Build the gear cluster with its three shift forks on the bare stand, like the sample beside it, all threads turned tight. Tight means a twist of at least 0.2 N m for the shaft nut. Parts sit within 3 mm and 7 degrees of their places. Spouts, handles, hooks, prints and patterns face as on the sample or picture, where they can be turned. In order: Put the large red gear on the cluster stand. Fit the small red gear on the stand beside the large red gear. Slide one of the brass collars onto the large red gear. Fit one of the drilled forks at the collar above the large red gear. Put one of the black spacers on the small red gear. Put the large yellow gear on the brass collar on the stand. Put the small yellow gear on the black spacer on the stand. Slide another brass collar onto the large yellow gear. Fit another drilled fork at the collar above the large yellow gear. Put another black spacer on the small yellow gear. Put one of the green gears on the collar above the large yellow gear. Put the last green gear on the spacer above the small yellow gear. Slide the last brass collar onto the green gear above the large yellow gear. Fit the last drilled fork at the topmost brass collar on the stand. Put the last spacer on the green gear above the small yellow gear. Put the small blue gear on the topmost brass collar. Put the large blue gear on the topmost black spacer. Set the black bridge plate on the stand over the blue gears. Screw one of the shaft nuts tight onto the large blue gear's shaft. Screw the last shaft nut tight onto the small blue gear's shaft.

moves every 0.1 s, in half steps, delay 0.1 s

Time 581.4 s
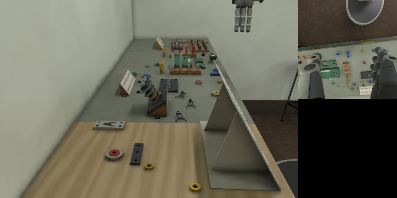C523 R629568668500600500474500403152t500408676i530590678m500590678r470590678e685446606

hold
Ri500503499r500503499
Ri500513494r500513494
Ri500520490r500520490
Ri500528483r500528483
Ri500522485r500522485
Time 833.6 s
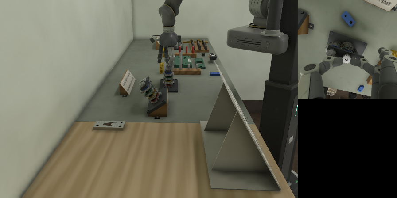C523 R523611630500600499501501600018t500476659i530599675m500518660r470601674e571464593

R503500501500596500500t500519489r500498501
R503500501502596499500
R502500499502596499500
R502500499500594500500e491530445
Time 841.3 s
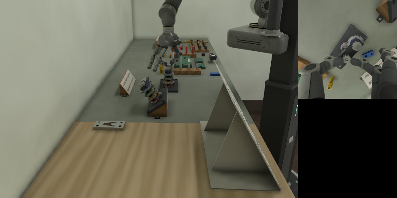C523 R523611629500600500404500471018t500477659i530600674m500519661r470599675e574459614

R499500503500602500500i500495502r500497501
R499502503500602500500i500496502r500497501
R501502504500600500500e492506458
R501500504501600502500
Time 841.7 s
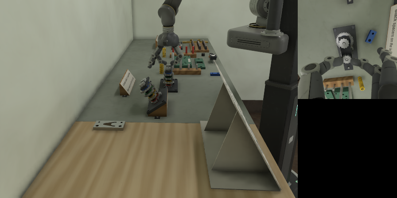C523 R523611630500600499412501547018t500477659i530595676m500518661r470596676e573460605

R501500504500600500500
R501502504500600500500
R503502503502600499500
R503502501502600499500
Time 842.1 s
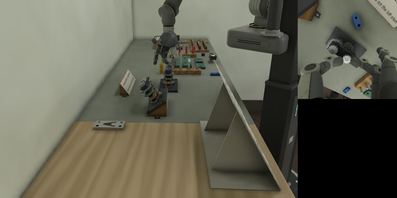C523 R523611630500600499470501595018t500477659i530595676m500518661r470595676e571463596

R503502501500600500500
R503502501500600500500e490522448
R503502501502602499500
R503502501502602499500
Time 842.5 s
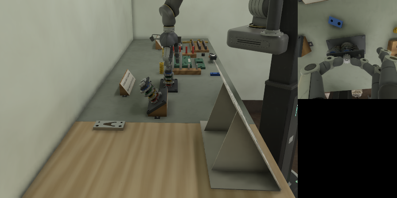C523 R523611630500600500546501589018t500477659i530595676m500518661r470595676e569467585

R503502501500600500500
R502502499499600498500
R502502499499600498500
R502502499501600497500
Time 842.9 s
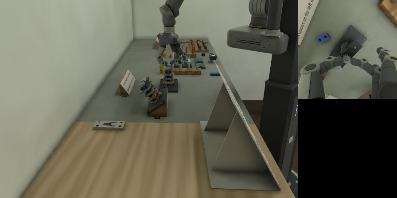C523 R523611630500600499595501531018t500477659i530595676m500518661r470595676e568473575

R502502499502602499500
R501502497500602500500
R501502497499598498500e493548449
R499502498499584498500
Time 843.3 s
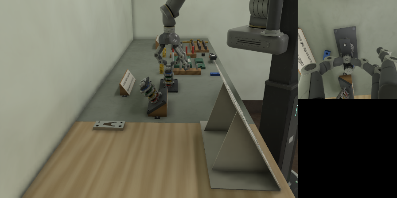C523 R523611629500600500589500455018t500477659i530595676m500518661r470595676e566482563

R499502498500564500500
R500500500500536500500
hold
hold
